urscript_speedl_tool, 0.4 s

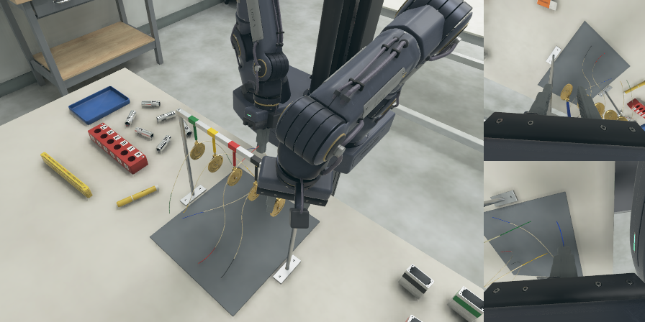R 51 677 706, -8 95 -29, 76 25 60, 0. L 77 518 384, -5 98 18, -98 -8 18, 42. Base. Camera 1654, 0 72 70, 100 0 0

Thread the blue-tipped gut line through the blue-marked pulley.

speedl(in_tool([-0.185, -0.073, -0.050, 0.37, -0.11, -1.34]), a=5) # right
rq_move(255) # right
speedl(in_tool([-0.002, 0.000, 0.000, 0.00, 0.00, 0.00]), a=5) # left
rq_move(158) # left
set_base([0.000, 0.000, 0.000])
